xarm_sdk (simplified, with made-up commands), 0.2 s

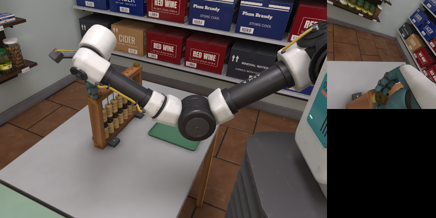R 601 -284 231, 0 1 -100, 47 -88 -1, 18, tips 14 30 124, 24 63 125, 6 64 125, -9 41 58, -21 41 52. Base. Camera 340 381 650, 4 -82 -57, -100 -8 4
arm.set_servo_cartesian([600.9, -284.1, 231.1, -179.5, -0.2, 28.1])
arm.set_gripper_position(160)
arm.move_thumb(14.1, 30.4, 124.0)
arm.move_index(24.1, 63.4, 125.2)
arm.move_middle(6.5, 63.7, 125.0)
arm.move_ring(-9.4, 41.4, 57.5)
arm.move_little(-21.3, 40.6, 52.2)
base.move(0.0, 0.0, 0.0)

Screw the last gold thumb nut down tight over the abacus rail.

arm.set_servo_cartesian([601.4, -283.1, 231.1, -179.9, 0.1, 11.6])
arm.set_gripper_position(30)
arm.move_thumb(17.0, 43.5, 120.6)
arm.move_index(22.8, 57.1, 123.4)
arm.move_middle(6.2, 56.9, 122.4)
arm.move_ring(-10.5, 42.3, 55.8)
arm.move_little(-21.0, 40.6, 52.2)
